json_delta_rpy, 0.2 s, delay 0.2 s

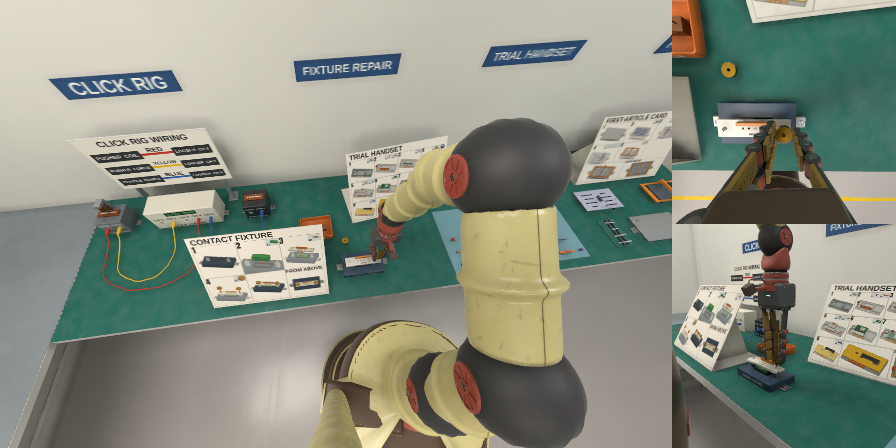R 427 99 90, 0 0 -100, 33 -94 0, 25. Base. Camera 42 203 939, 49 7 -87, 15 -99 0

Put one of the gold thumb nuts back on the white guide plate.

{"arm": {"position": {"x": 0.4, "y": -0.2, "z": -4.7}, "grip": 0.15}}
